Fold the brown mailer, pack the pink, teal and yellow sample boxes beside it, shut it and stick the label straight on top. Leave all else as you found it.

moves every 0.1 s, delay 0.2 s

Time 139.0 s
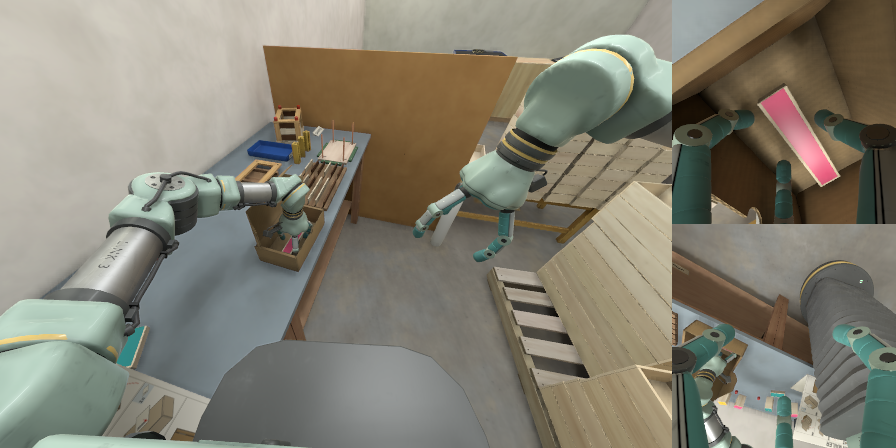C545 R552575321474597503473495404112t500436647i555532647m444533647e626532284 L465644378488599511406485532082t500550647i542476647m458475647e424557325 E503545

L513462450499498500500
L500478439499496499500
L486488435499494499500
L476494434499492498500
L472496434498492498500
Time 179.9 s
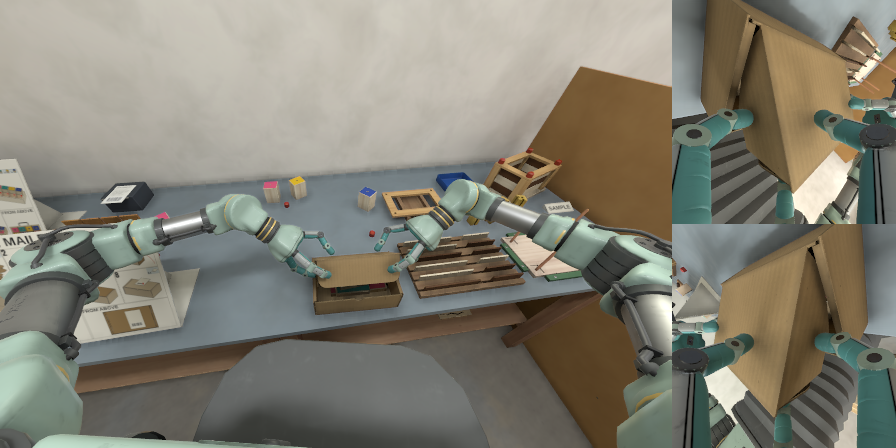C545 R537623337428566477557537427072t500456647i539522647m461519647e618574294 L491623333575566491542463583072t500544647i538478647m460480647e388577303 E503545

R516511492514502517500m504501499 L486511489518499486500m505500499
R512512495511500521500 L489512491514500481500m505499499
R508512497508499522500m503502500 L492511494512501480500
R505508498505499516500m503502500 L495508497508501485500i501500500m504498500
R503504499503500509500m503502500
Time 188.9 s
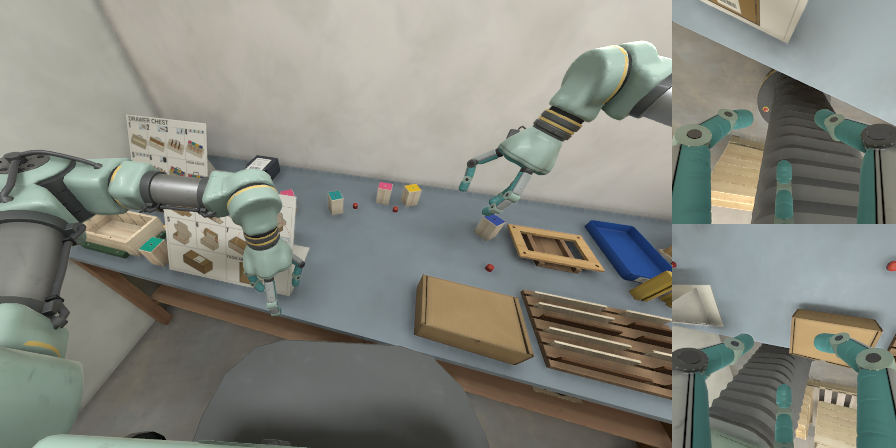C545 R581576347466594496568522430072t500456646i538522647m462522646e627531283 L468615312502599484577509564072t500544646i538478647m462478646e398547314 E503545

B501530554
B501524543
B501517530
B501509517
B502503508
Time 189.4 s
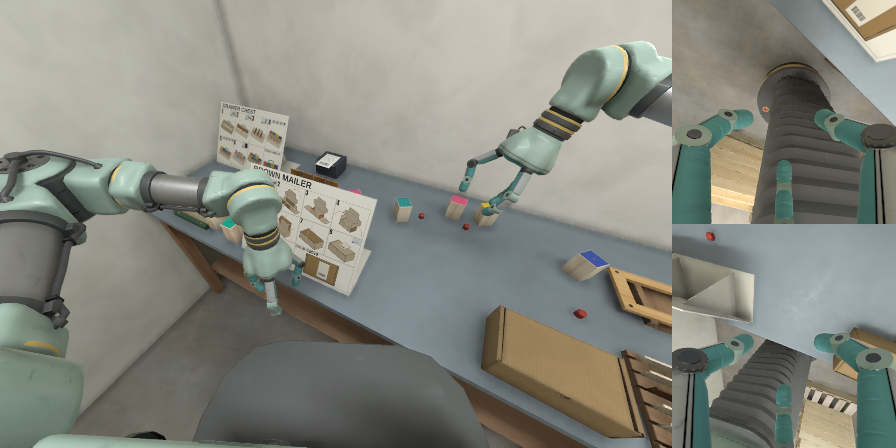C545 R581576347466594496568522430072t500456646i538522647m462522646e628531283 L469615312502599484577509564072t500544646i538478647m462478646e399548314 E503545

B506502511
B513504521
B520507535
B526510547
B532513558
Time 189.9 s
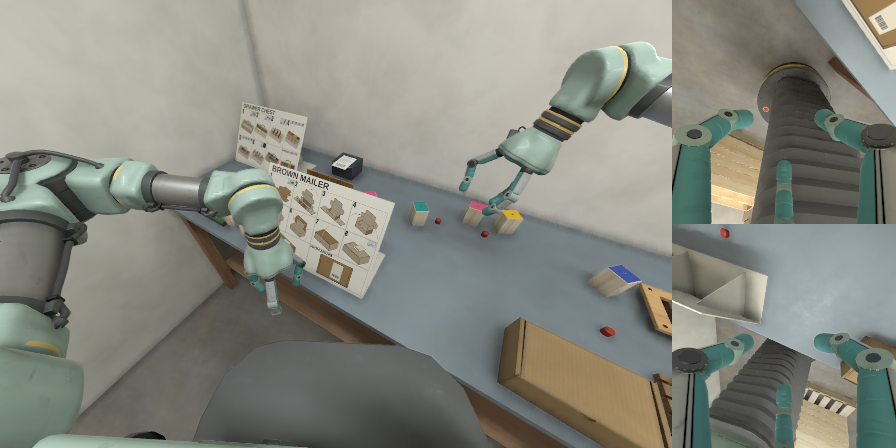C545 R580577348465594497567523430072t500456646i538522647m462522646e624531286 L467615313501599484577509564072t500544646i538478647m462478646e396548316 E503545

B537515566
B540517573
B542518577
B543518580
B543518580
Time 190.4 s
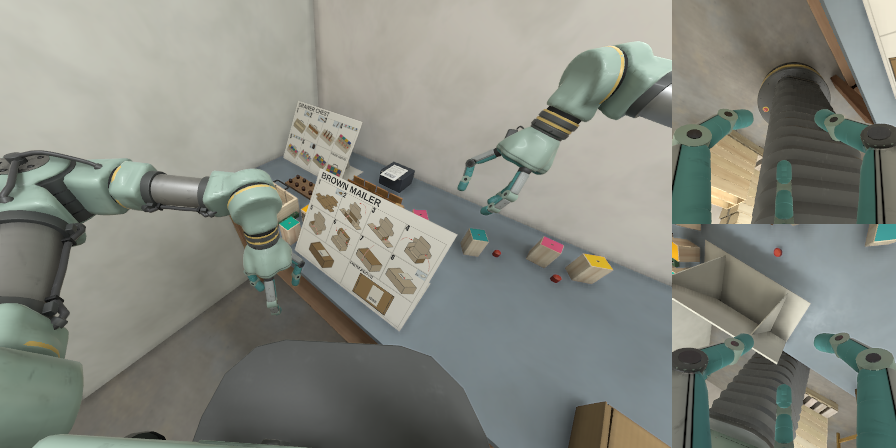C545 R580577347466594496568522430072t500456646i538522647m462522646e623531289 L468615313502599483577509564072t500544646i538478647m462478646e394548313 E503545

B542518578
B540517573
B536515566
B531513557
B526510547
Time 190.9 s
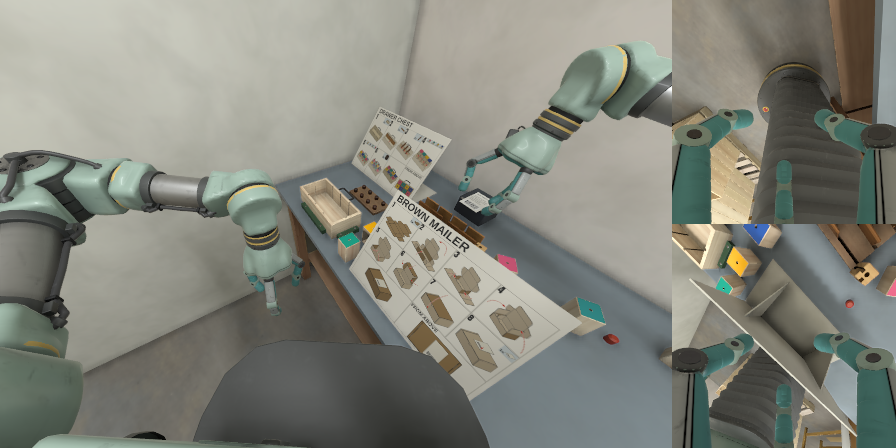C545 R580577346466594496568522430072t500456646i538522647m462522646e626530282 L468615312502599483577509564072t500544646i538478647m462478646e398547313 E503545

B520507536
B513505524
B505502511
hold
hold
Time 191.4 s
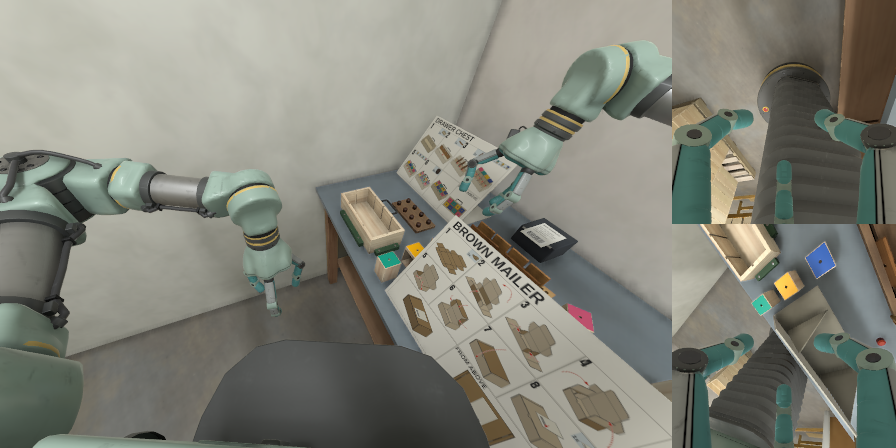C545 R581577346466594496568522430072t500456646i538522647m462522646e627530282 L468615312502599483577509564072t500544646i538478647m462478646e398547313 E503545

hold
hold
hold
hold
hold
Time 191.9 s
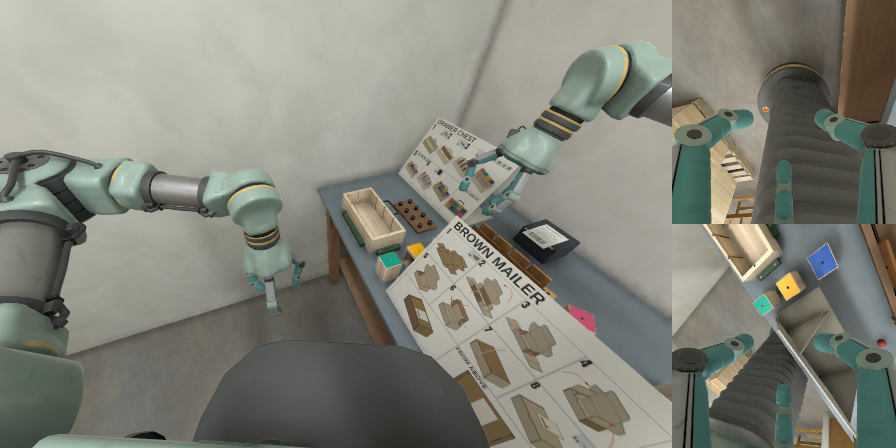C545 R581577347466594497568522430072t500456646i538522647m462522646e626531284 L468615313502599484577509564072t500544646i538478647m462478646e398548314 E503545

hold
hold
hold
hold
hold
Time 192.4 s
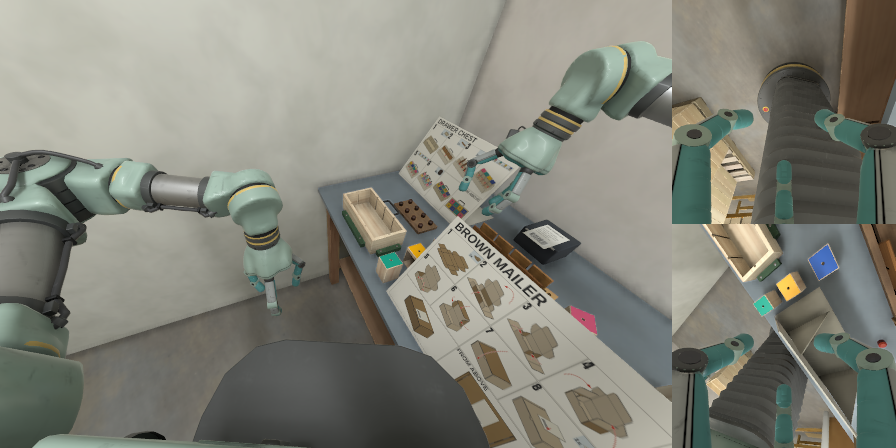C545 R581576347466594497568522430072t500456646i538522647m462522646e626531283 L468615312502599484577509564072t500544646i538478647m462478646e398548314 E503545

R513512510506503498500t500507500i493496500m506496500 Lt500493500i494504500m506504500
R528525521512505496500t500512500i490494500m510494500 Lt500488500i490506500m510506500
R542536528516508495500t500512500i489494500m510494500 Lt500488500i490506500m510506500
R546537529518508494500t500512500i489494500m510494500 Lt500497500i495503499m505502499
R549537528519508493500t500512500i489494500m510494500 Lt500486496i481511493m519511493
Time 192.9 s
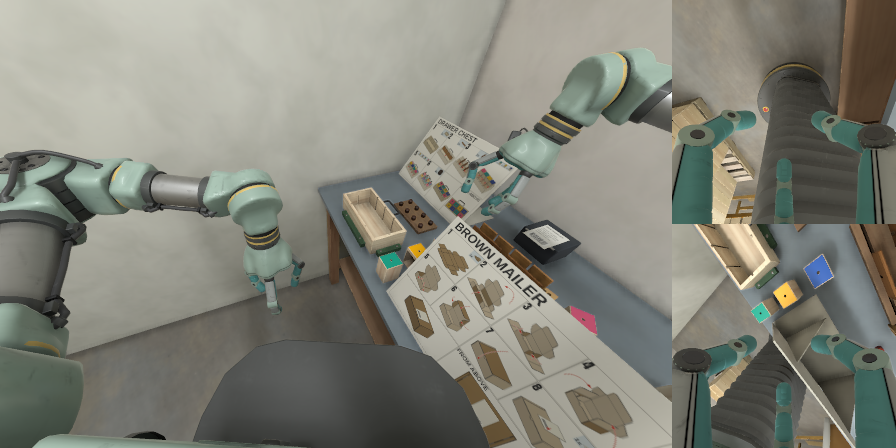C545 R588583353469595508565527429052t500466647i530517647m470517646e629535281 L468615312502599484577509564053t500534646i530482647m470483647e398548314 E503545

R550535526519507492500t500511500i490495500m510494500 Lt500497500i495503499m505503499
R552534523519507492500t500508497i489494496m511494496 Lt500485495i482510493m517510493
R553533520520507491500t500502500i497498500m502499500 Lt500504502i507496503m493496503
R556532516520506490500t500507497i492495496m508496496
R558530513521505489500t500516493i481489489m519489490
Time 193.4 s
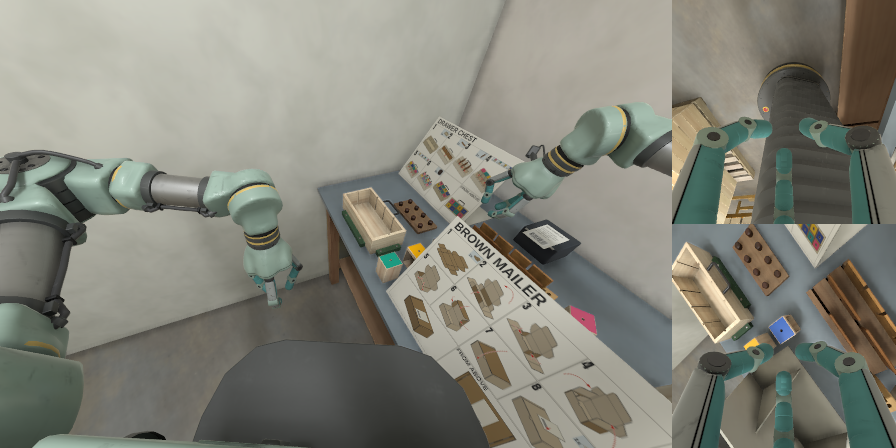C545 R608598364480592533561538431023t500480645i516510645m483510645e635545274 L468615312502599484577509564023t500523644i516491642m484491642e398548314 E503545

R560528508522504489500t500501500i497498499m502499500
R562527504523504488500t500505499i493496497m508496497
R563524497524502487500t500490505i511507506m490506506
R563522490524500485500
R561519479526497483500
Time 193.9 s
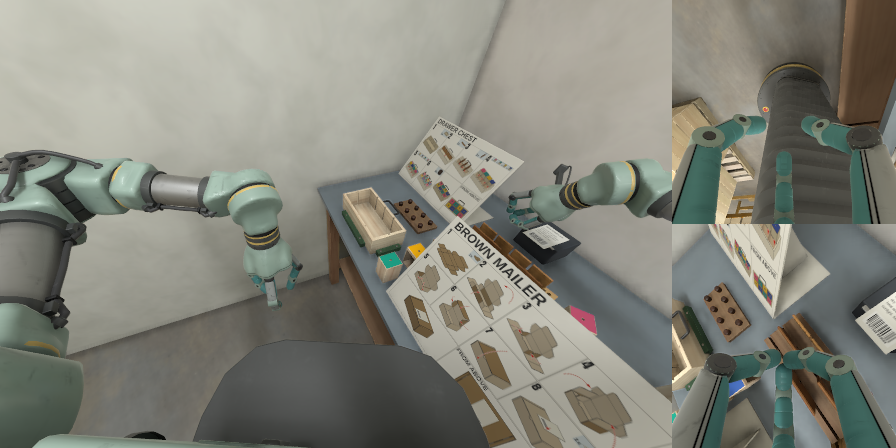C545 R634611370497579561564549440003t500488643i507504641m492505642e640555262 L468615312502599484577509564044t500530646i526485646m474485646e398548314 E503545

R558517469527495482500
R550517458527491482500
R539519454524488483500
R524532470517490487500
R511544492510493493500
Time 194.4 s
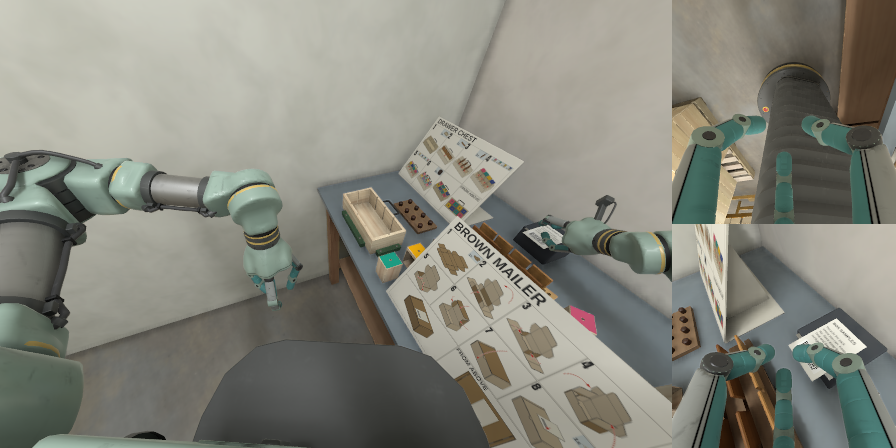C545 R661620358507547588581549467023t500480647i517510646m483510647e645561244 L468615313502599484577509564044t500530646i526485646m474485646e397548314 E503545

R501538506
hold
hold
hold
R499497498
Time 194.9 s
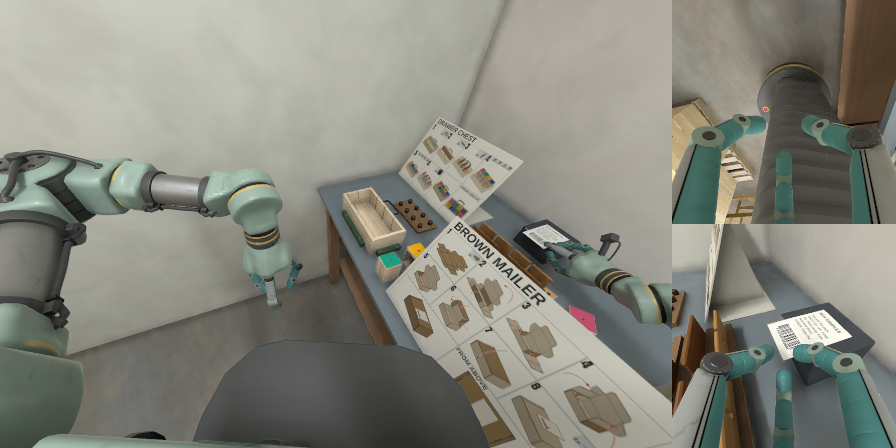C545 R664633357504539592585546476023t500480647i517510646m483510647e643568248 L468615313502599483577509564044t500530646i526485646m474485646e397548314 E503545

hold
hold
hold
hold
R498497499 L498499499
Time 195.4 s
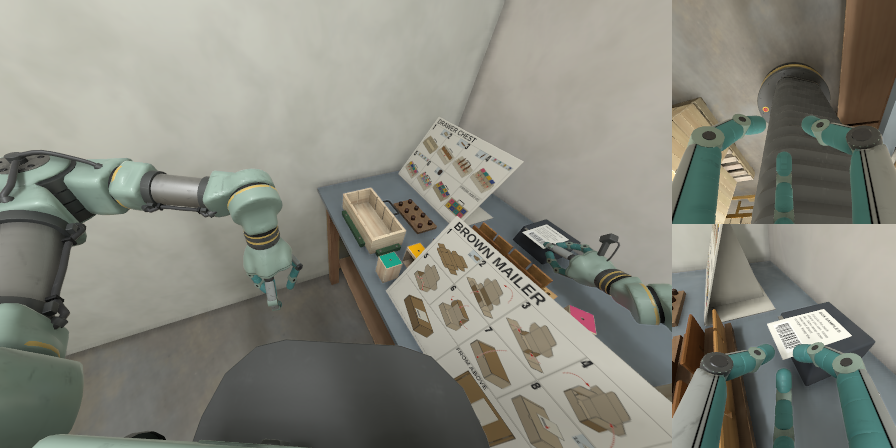C545 R664633357504539592585546476023t500480647i517510646m483510647e643568248 L468615313502599484577509564044t500530646i526485646m474485646e397548314 E503545

L498499498
R498497500
hold
hold
hold
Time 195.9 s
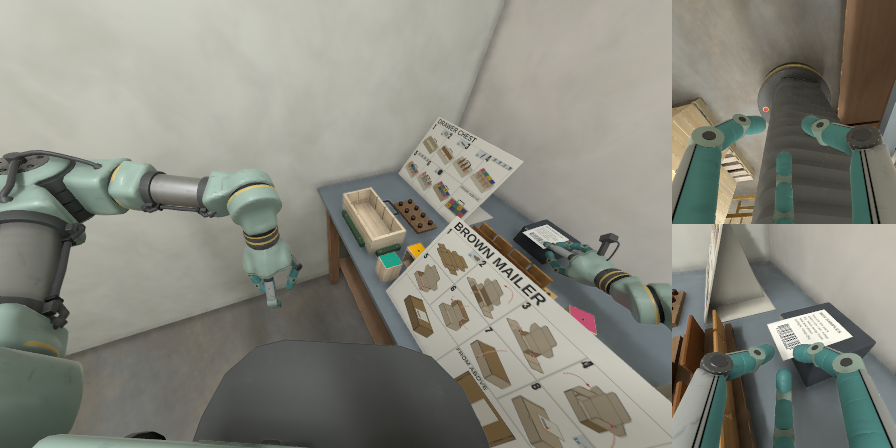C545 R664633357504539592585546476023t500480647i517510646m483510647e643568248 L468615313502599484577509564044t500530646i526485646m474485646e397548314 E503545

hold
R500506501
R501513505500499499500
R502514512
R501509519
R501503523
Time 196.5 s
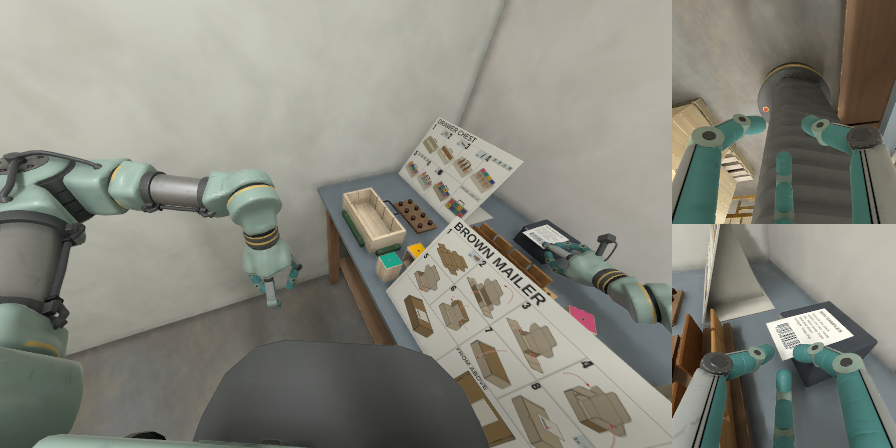C545 R665636359504539592586546477023t500480647i517510646m483510647e642570252 L468615313502599484577509564044t500530646i526485646m474485646e397548314 E503545

R500499523 L498499499
R499498516
hold
hold
hold
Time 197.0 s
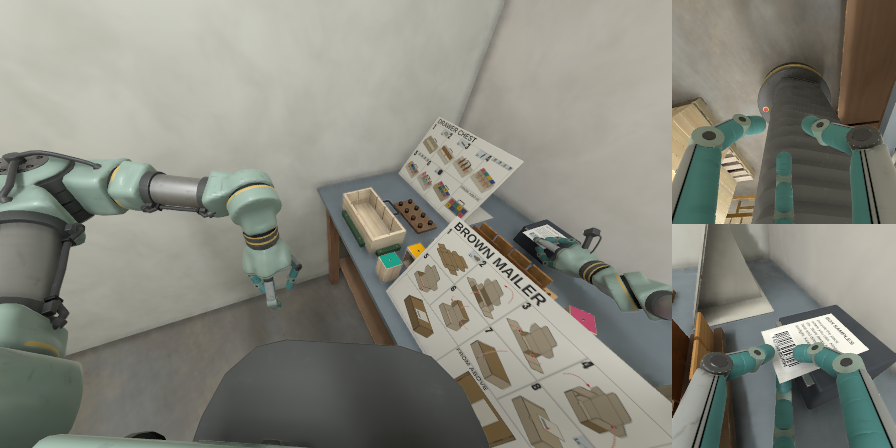C545 R665638367504539592586546477023t500480647i517510646m483510647e639573260 L467615312502599484577509564044t500530646i526485646m474485646e397548314 E503545

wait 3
R499498498
hold
hold
Rt500505500i496498500m504498500
hold
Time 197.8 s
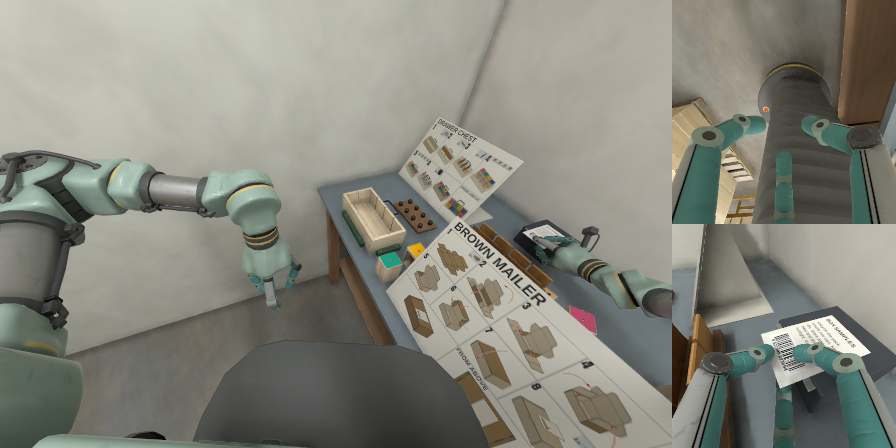C545 R665638367504539592586546477023t500480647i517510646m483510647e639573260 L467615313502599484577509564044t500530646i526485646m474485646e397548314 E503545

Rt500505500i496498500m505498500
R498498499t500505500i496497500m505497500
Rt500505500i496497500m504497500
Rt500501499i499499499m502499499
Rt500504498i496497498m505497497
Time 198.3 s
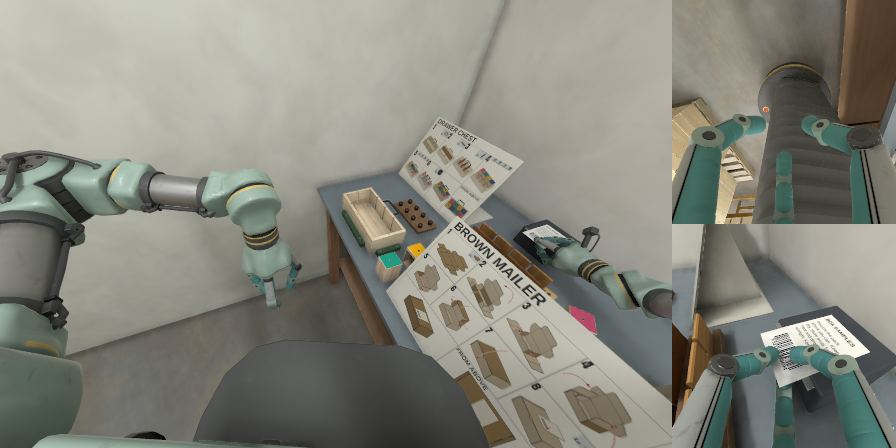C545 R665638367504539592586546477011t500487647i512507647m488507647e639573260 L467615313502599484577509564044t500530646i526485646m474485646e397548314 E503545

Rt500501500i499499500m501500500
Rt500503499i497498499m503498499
hold
Rm503498498
Ri497499499
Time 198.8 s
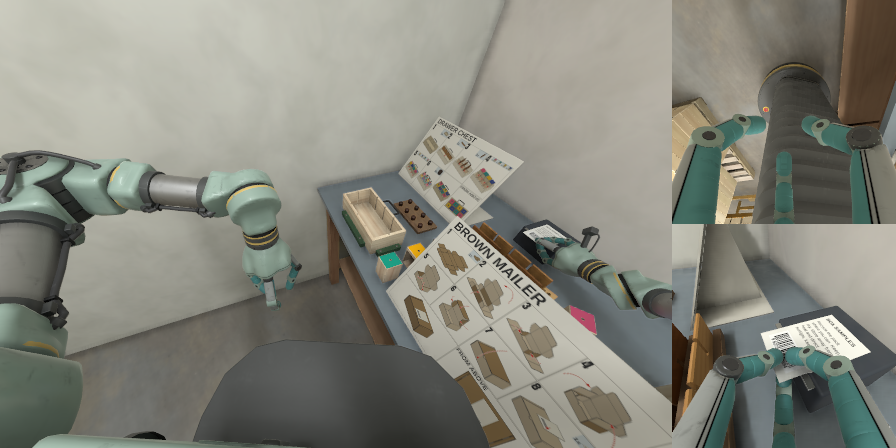C545 R665638367504539592586546477004t500491645i509504646m491505646e639573260 L467615313502599484577509564044t500530646i526485646m474485646e397548314 E503545

hold
hold
R496491498
R495483497
R494473497
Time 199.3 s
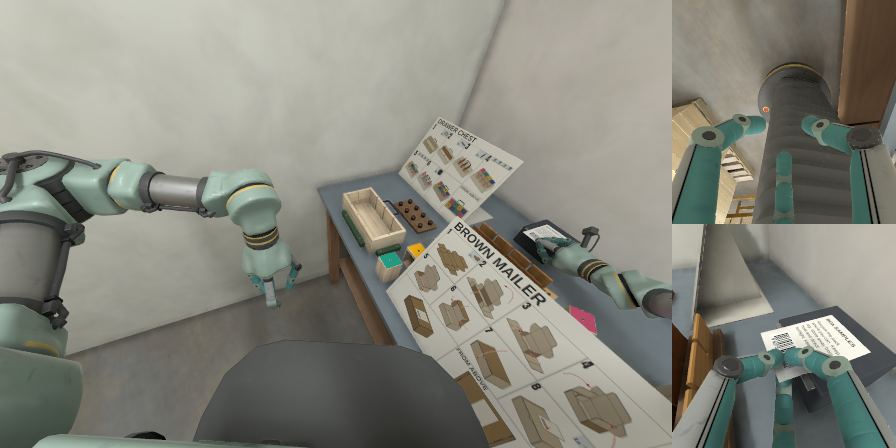C545 R665638367504539592586546477003t500491645i509504646m492505645e639573260 L467615313502599484577509564044t500530646i526485646m474485646e397548314 E503545

R493467496
R493463496m502497499
R494462497 L499499499
R494463498
R495465498
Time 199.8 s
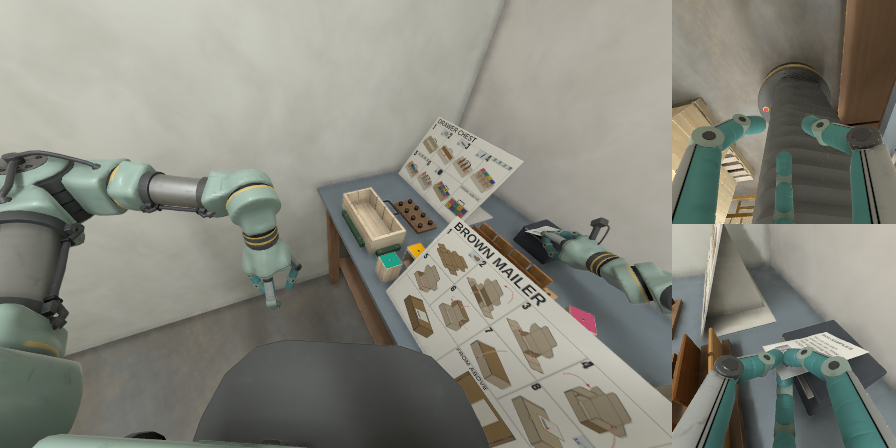C545 R664626366504539592586546477002t500491645i508503645m492505645e642565254 L467615313502599484577509564044t500530646i526485646m474485646e397548314 E503545

R497475498
R497486498
hold
R498497499
hold
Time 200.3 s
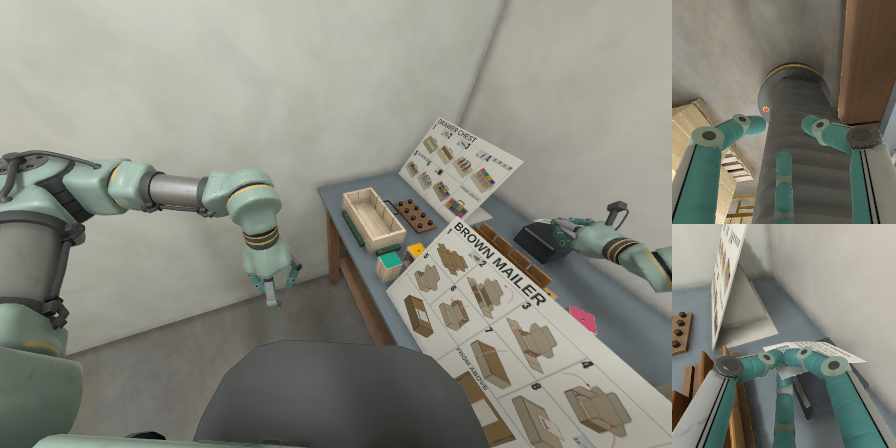C545 R663616366504539592586546477002t500491645i508503645m493505646e644560251 L467615313502599484577509564044t500530646i526485646m474485646e397548314 E503545

Ri499501499m502498499
R497497500
R487492504
R476485509
R468481513
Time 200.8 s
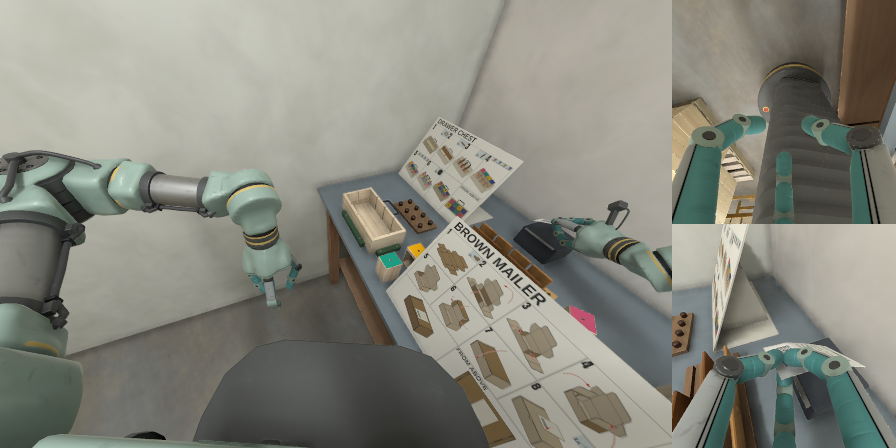C545 R662615367504539592586546477002t500491645i508504645m493505646e644560251 L467615313502599484577509564044t500530646i526485646m474485646e397548314 E503545

R466479514
R466479514
R466479514501500500500
R474483510i499501500
hold
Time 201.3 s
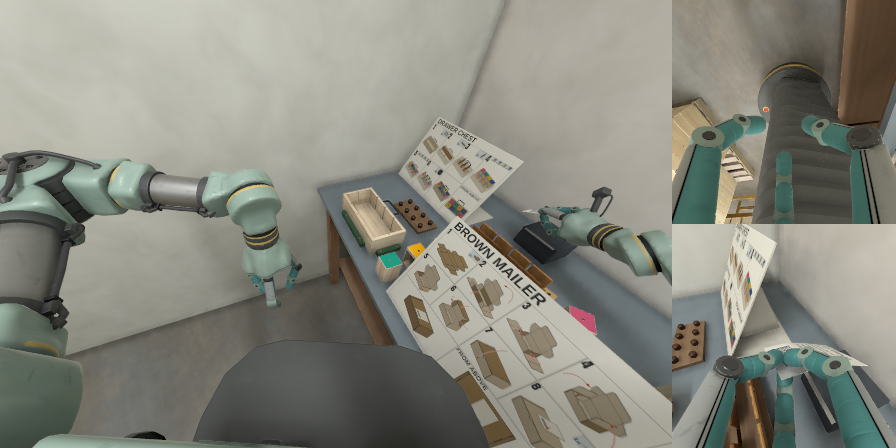C545 R650608372504540592586546477002t500491645i508504645m493505646e643563251 L467615313502599484577509564044t500530646i526485646m474485646e397548314 E503545

hold
hold
Rm503498499
hold
R498498499 B496499495
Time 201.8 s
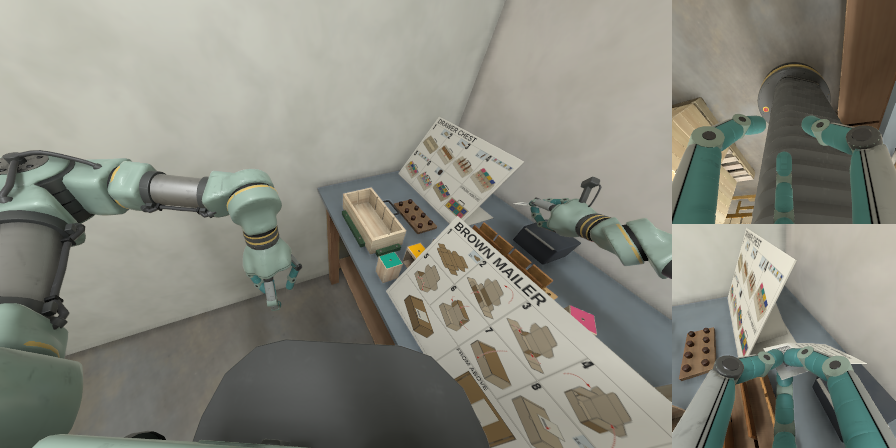C545 R645605374504539592586546477002t500491645i508504645m493505646e643564251 L468615313502599484577509564044t500530646i526485646m474485646e397548314 E503545

B488496484
B478493469
B469490455
B460488444
Rm503498498 B453486435
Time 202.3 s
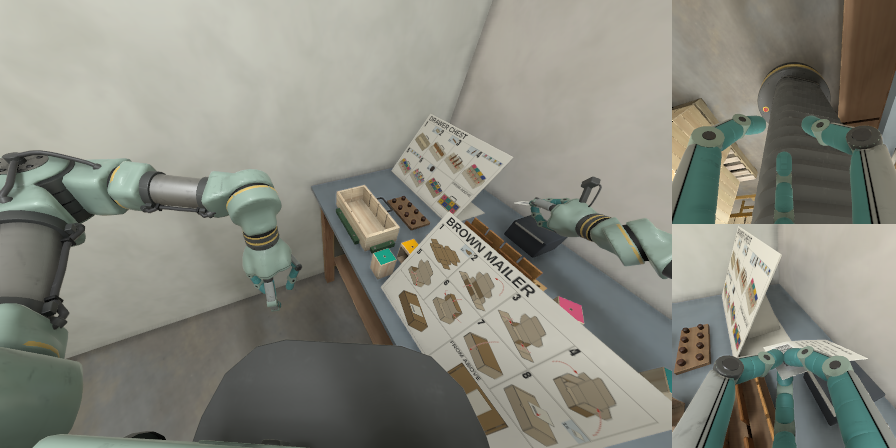C546 R645605373504539592586545477002t500491645i508504645m493505646e645563244 L468616311502599483577509564044t500530646i526485646m474485646e400547312 E503545

B448485428
B445484423
B444484422
B445484423
B448485427
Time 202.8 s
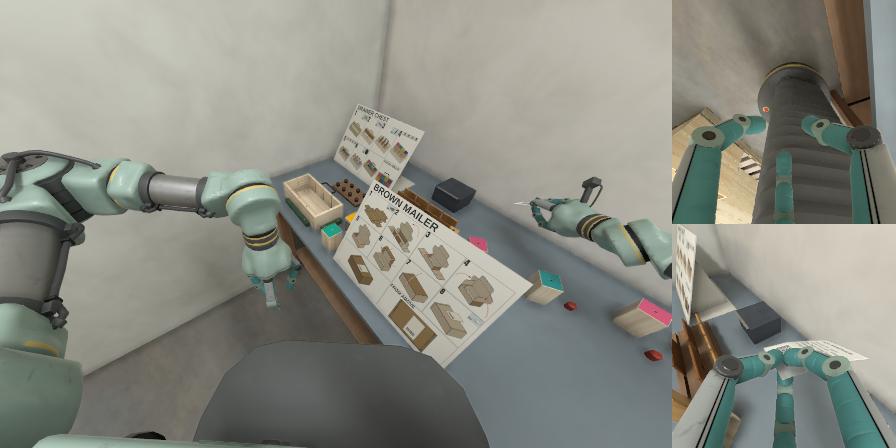C545 R645605374504539592586546477002t500491645i508504645m493505646e643564251 L467615312502599484577509564044t500530646i526485646m474485646e397548314 E503545

B453487434
B459488443
B467490454
B477493467
B487496481
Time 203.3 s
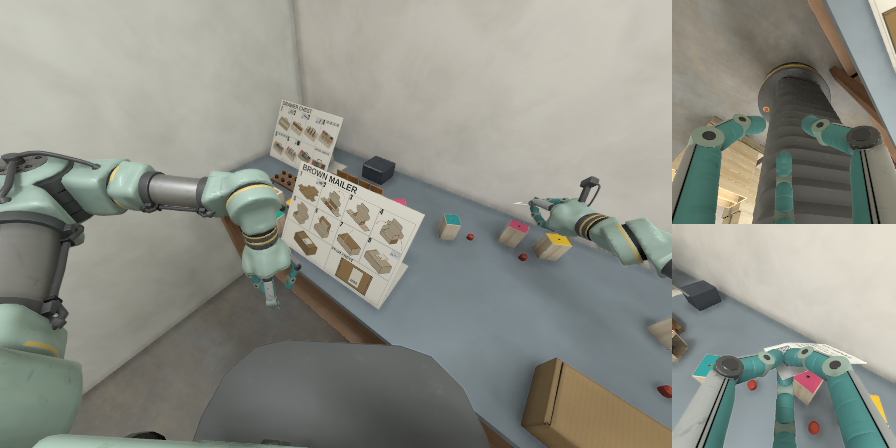C545 R644605375504539592586546477002t500491645i508504645m493506646e642564253 L467615313501599484577509564044t500530646i526485646m474485646e396548315 E503545

B495497491
B495493489
B490485476
B482476461
B475469448
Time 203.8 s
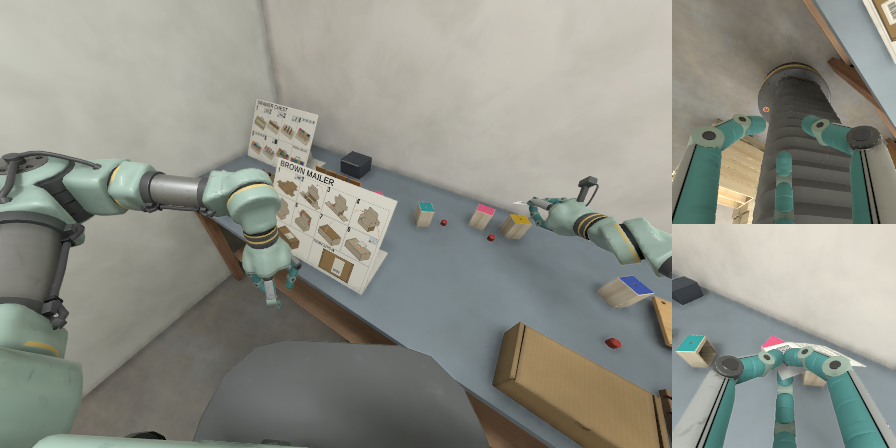C545 R645605375504539592586545477002t500491645i508504645m493505646e646564248 L468616313502599483577509564044t500530646i526485646m474485646e401548313 E503545

B469464438
B466459430
B464457425
B463456423
B463457423
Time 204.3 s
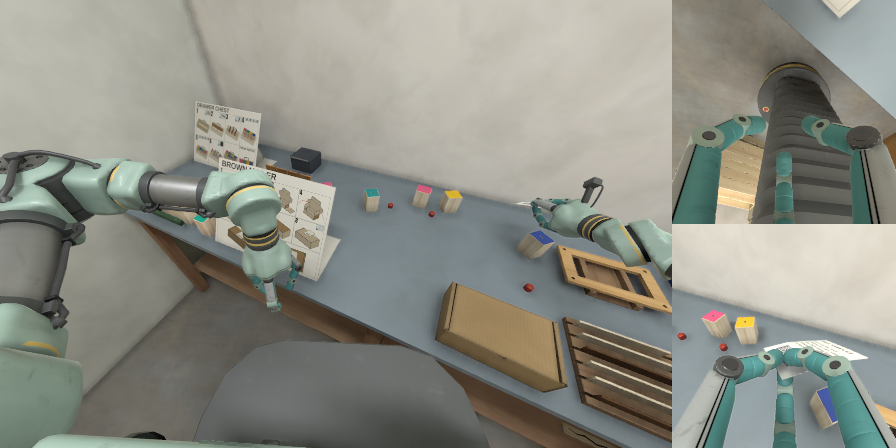C545 R645605374504539592586546477002t500491645i508504645m493505646e643564251 L467615312502599484577509564044t500530646i526485646m474485646e397548314 E503545

B464458426
B467461432
B472466442
B478472453
B484480465
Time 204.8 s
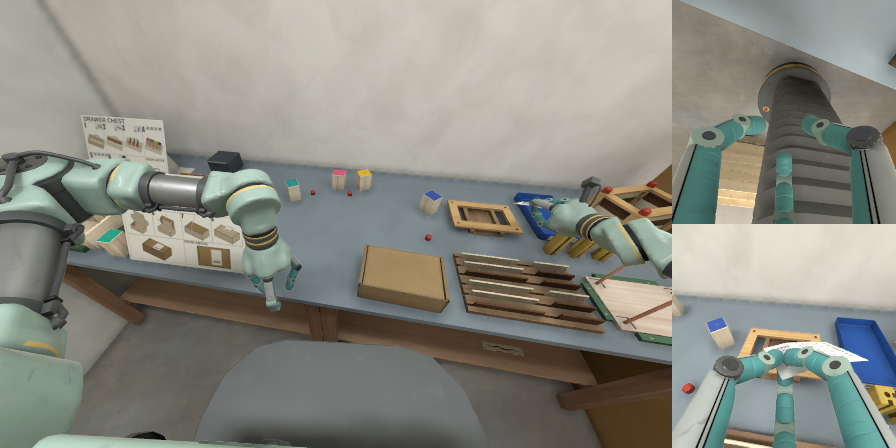C545 R644605374504539592586546477002t500491645i508504645m493506646e644564248 L467615313501599484577510564044t500530646i526485646m474485646e399548315 E503545

B491488479
hold
hold
hold
hold
